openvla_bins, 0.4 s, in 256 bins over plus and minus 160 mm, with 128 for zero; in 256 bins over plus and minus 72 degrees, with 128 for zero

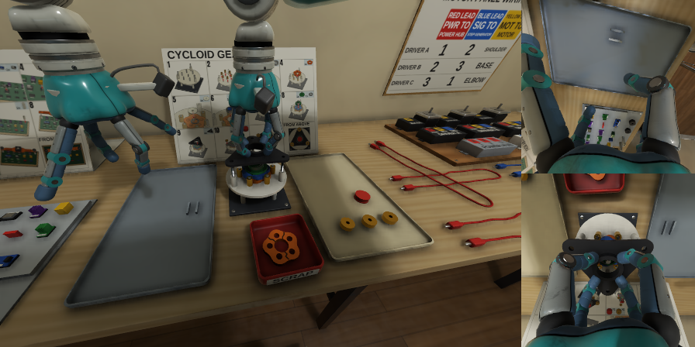R -10 -55 337, 0 78 62, -81 -36 46, 38, tips 0 -27 123, 26 0 123, 0 25 122, -25 0 123. L -215 -20 280, -1 79 62, 91 26 -33, 62, tips 0 37 123, 96 0 108, 0 -38 123, -95 0 110. Base. Head -10 38. Camera 288, 0 -79 -62

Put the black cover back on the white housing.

127 130 129 128 128 128 46 128 128 128 128 127 129 129 129 128 128 127 128 128 128 128 128 128 128 125 128 128 128 128 128 128 128 128 128 128 128 128 128 128 128 128 128
